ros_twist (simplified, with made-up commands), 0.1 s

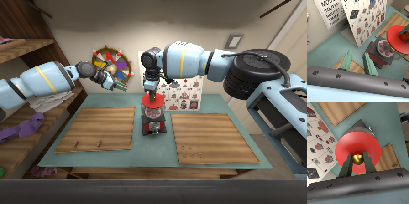R 536 1 259, 0 -1 -100, -96 29 -1, 29. L 621 177 265, 36 -61 -70, -87 -50 -1, 30. Base. Head 0 44. Camera 121 -1 626, 72 0 -70, 0 -100 0

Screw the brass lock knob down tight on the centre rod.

right_twist: {linear: {x: -0.009, y: 0.000, z: 0.000}, angular: {x: 0.00, y: 0.00, z: 0.00}}
right_gripper: {position: 0.044}
left_twist: {linear: {x: 0.000, y: 0.000, z: 0.000}, angular: {x: 0.00, y: 0.00, z: 0.00}}
left_gripper: {position: 0.030}
cmd_vel: {linear: {x: 0.000, y: 0.000}, angular: {z: 0.00}}
head: {pan: 0.00, tilt: 0.00}
